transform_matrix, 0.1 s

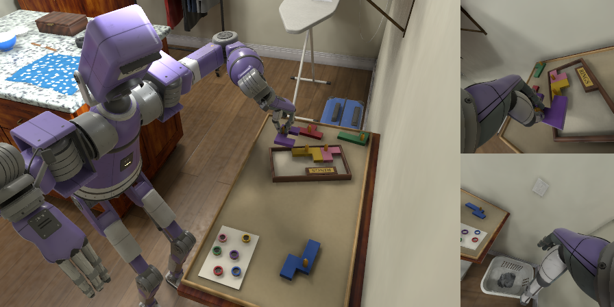R 378 -338 298, 0 0 -100, 100 0 0, 96, tips 15 -12 123, 21 106 124, 4 106 125, -13 107 122. L 376 410 115, 0 0 -100, -55 -84 0, 4, tips 16 -36 124, 24 -54 125, 6 -56 125, -10 -43 56. Base. Camera 818 -436 854, -47 58 -67, 81 59 -5
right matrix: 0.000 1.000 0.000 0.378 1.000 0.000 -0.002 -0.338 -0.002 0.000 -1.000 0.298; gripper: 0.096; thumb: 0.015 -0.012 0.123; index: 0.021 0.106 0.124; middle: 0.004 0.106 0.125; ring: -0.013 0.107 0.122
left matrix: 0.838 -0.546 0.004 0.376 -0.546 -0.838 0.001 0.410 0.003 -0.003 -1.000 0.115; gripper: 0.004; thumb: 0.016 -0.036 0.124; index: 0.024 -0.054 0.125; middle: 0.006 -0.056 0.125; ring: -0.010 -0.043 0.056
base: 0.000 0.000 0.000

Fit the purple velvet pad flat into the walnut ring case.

right matrix: 0.000 1.000 0.000 0.378 1.000 0.000 -0.001 -0.339 -0.001 0.000 -1.000 0.298
left matrix: 0.920 -0.392 -0.001 0.384 -0.392 -0.920 0.000 0.389 -0.001 0.001 -1.000 0.113; gripper: 0.000; thumb: 0.016 -0.045 0.121; index: 0.023 -0.050 0.124; middle: 0.005 -0.051 0.123; ring: -0.010 -0.042 0.057
